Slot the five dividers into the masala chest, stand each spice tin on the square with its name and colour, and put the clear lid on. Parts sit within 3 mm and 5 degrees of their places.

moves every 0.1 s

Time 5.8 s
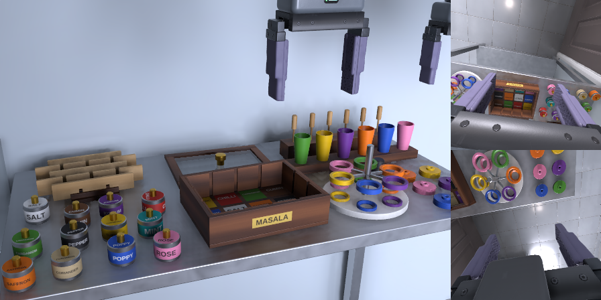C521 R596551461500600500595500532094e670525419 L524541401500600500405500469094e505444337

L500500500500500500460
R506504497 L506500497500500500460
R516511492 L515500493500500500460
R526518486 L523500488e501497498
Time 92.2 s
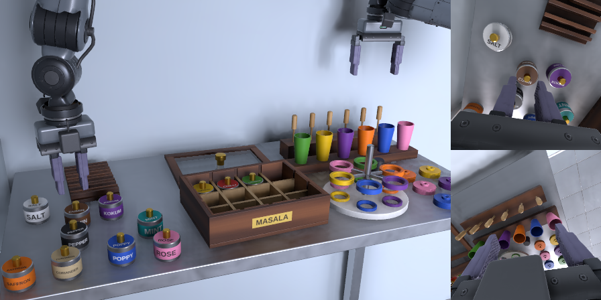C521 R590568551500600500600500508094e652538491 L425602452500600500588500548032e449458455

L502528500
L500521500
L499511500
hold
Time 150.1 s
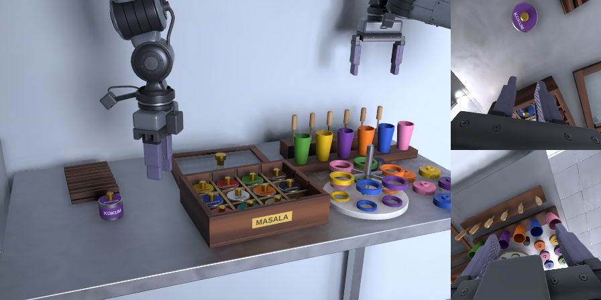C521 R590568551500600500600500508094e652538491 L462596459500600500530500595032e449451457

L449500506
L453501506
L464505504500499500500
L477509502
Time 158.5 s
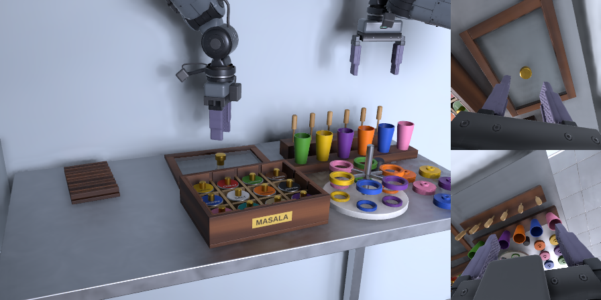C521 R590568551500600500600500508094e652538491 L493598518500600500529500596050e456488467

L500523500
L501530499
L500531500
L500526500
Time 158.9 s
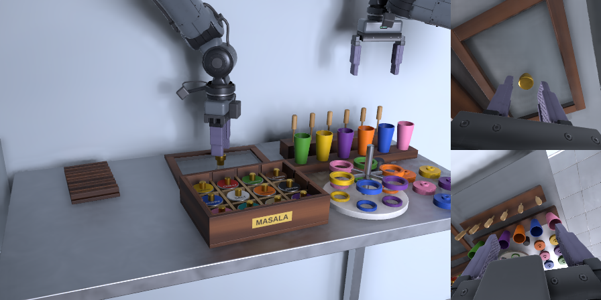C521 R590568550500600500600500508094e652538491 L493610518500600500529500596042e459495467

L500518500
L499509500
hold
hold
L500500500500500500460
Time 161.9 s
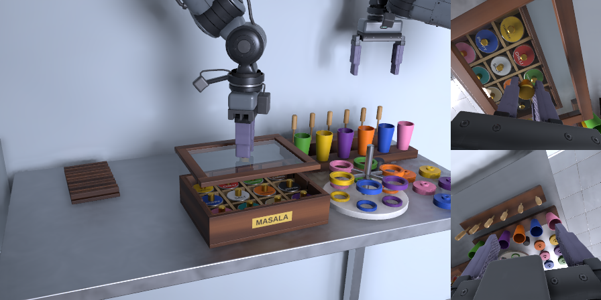C521 R590568550500600500600500508094e652538491 L506592472500600500523500597025e450469455

L509510470500499500500
L504516486500499500500
L501511497
hold
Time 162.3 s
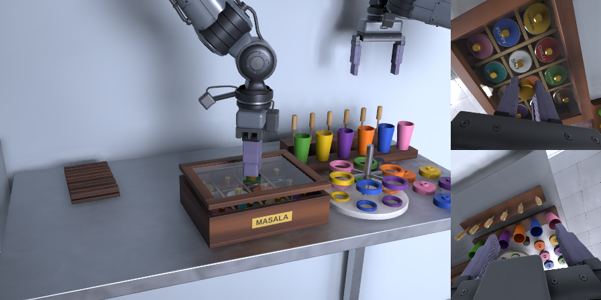C521 R590568551500600500600500508094e652538491 L509597463500600500522500598025e451473452

hold
hold
hold
L501503502502499499500
L501505502503499499500
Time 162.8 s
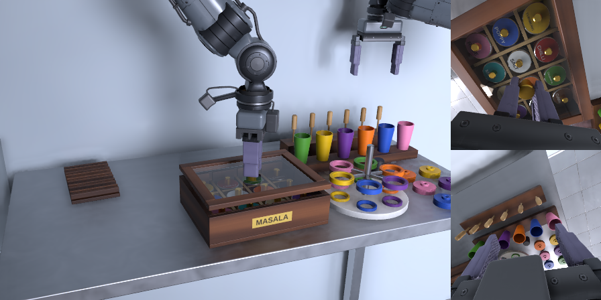C521 R590568551500600500600500508094e652538491 L509597464500600501522499598025e452473452

L499504498
L496501495
L497501496
L499502499498500501500
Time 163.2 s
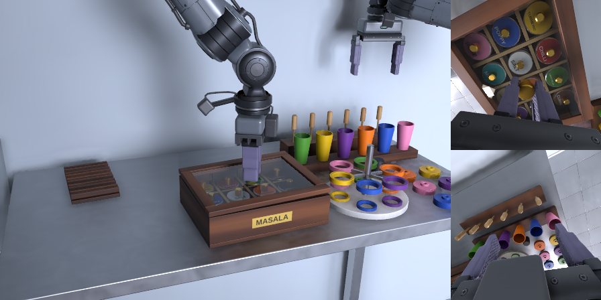C521 R590568551500600500600500508094e652538491 L509599463501600503521497598025e452474452

L499504501
L500504502498500501500
hold
hold
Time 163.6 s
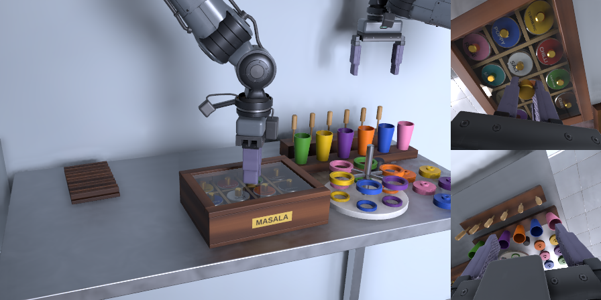C521 R590568550500600500600500508094e652538491 L509600463500600500521500598025e452476452

hold
L500501501500500500525
hold
hold
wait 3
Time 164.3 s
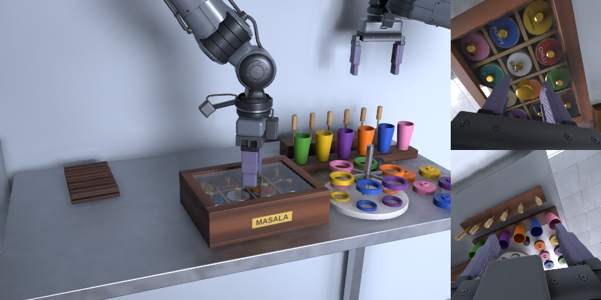C521 R590568551500600500600500508094e652538491 L509601464500600500521500598050e452476452

hold
hold
L500493500
L499480500
L490471504
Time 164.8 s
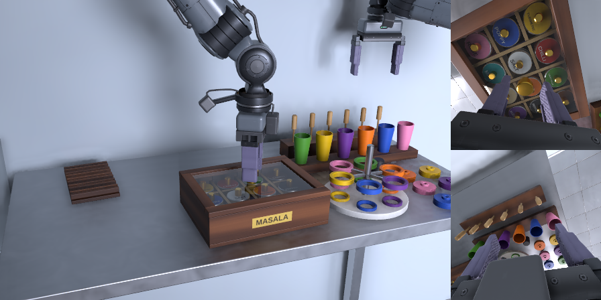C521 R590568550500600500600500508094e652538491 L509597464500600500521500598050e451473453

L477469512
L466473519
L461480521
L463486519
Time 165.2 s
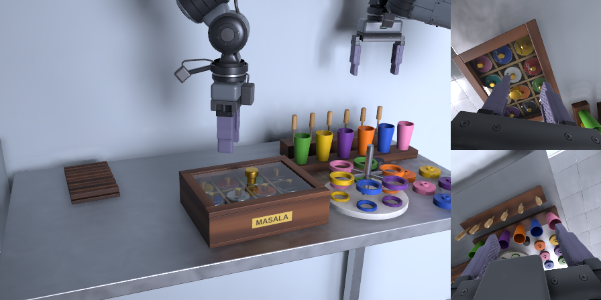C521 R590568551500600500600500508094e652538491 L495585471500600500521500598050e449454458

L471490514
L482494509
L492498504
hold
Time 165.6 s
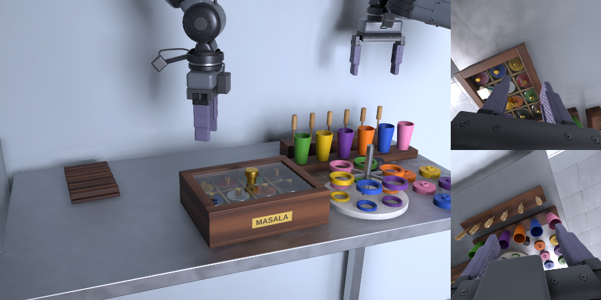C521 R590568551500600500600500508094e652538491 L487582475500600500521500598050e450446460

hold
hold
hold
hold
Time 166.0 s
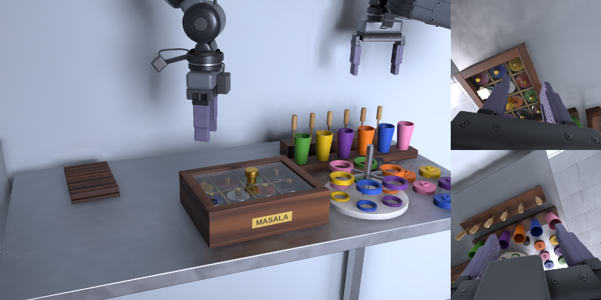C521 R590568551500600500600500508094e652538491 L487582475500600500521500598050e450446460

hold
hold
hold
hold
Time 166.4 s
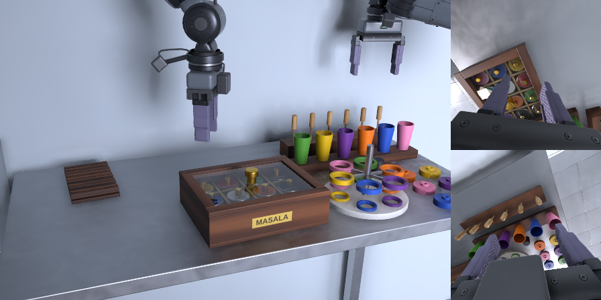C521 R590568551500600500600500508094e652538491 L487582475500600500521500598050e450446460

done
